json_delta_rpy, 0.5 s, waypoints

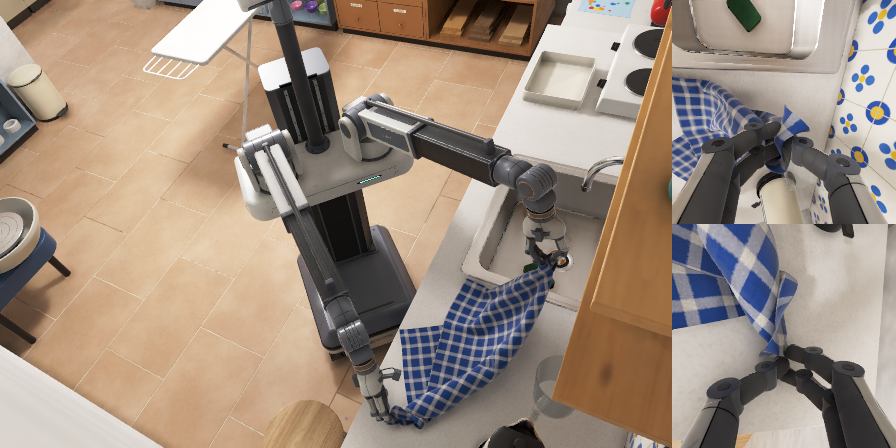R 877 -90 945, 59 6 -81, 76 -38 53, 0, tips 0 -3 143, 12 10 146, -12 1 144. L 737 412 1179, 28 10 -95, 67 69 27, 0, tips 0 4 144, 12 -10 145, -12 -8 146. Camera 1329 -107 2336, -62 4 -78, 28 94 -17

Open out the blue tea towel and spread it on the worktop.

{"right": {"grip": 0.43, "thumb": {"thumb_x": 0.0, "thumb_y": -34.0, "thumb_z": 2.0}, "index": {"index_x": 0.0, "index_y": 26.1, "index_z": 0.3}, "middle": {"middle_x": 0.0, "middle_y": 34.7, "middle_z": 2.7}}, "left": {"position": {"x": -0.1, "y": 0.0, "z": 0.1}, "thumb": {"thumb_x": 0.0, "thumb_y": -27.1, "thumb_z": -18.4}, "index": {"index_x": 0.0, "index_y": 20.1, "index_z": -10.0}, "middle": {"middle_x": 0.0, "middle_y": 22.4, "middle_z": -12.0}}}
